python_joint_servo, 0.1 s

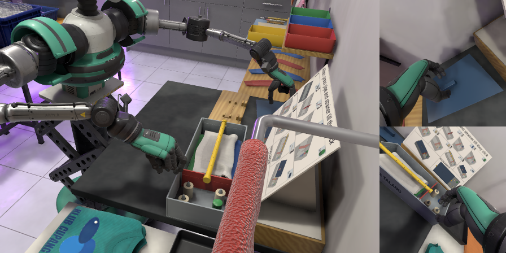R joints 75 85 -69 118 76 -41 15, 521 -291 133, 18 8 -98, 91 37 20, 28, tips 15 25 125, 23 68 125, 6 68 125, -10 40 66, -21 39 60. L joints 88 40 -77 68 54 -67 49, 702 271 103, 0 0 -100, -96 -28 0, 40, tips 15 -19 125, 23 -74 125, 6 -74 125, -10 -40 66, -21 -39 59. Torso joints 225. Base. Camera 800 -797 664, -33 75 -57, 90 43 4
right.servo_j([1.308, 1.487, -1.201, 2.058, 1.329, -0.723, 0.264])
right.gripper.move(0.028)
right.move_thumb(0.015, 0.025, 0.125)
right.move_index(0.023, 0.068, 0.125)
right.move_middle(0.006, 0.068, 0.125)
right.move_ring(-0.010, 0.040, 0.066)
right.move_little(-0.021, 0.039, 0.060)
left.servo_j([1.543, 0.690, -1.352, 1.195, 0.935, -1.162, 0.858])
left.gripper.move(0.040)
left.move_thumb(0.015, -0.019, 0.125)
left.move_index(0.023, -0.074, 0.125)
left.move_middle(0.006, -0.074, 0.125)
left.move_ring(-0.010, -0.040, 0.066)
left.move_little(-0.021, -0.039, 0.059)
torso.move(0.225)
base.move(0.000, 0.000, 0.000)

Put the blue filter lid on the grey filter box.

right.move_thumb(0.014, 0.025, 0.124)
right.move_middle(0.006, 0.069, 0.126)
right.move_ring(-0.010, 0.040, 0.065)
left.servo_j([1.508, 0.693, -1.351, 1.145, 0.933, -1.102, 0.824])
left.move_thumb(0.015, -0.019, 0.124)
left.move_index(0.023, -0.075, 0.125)
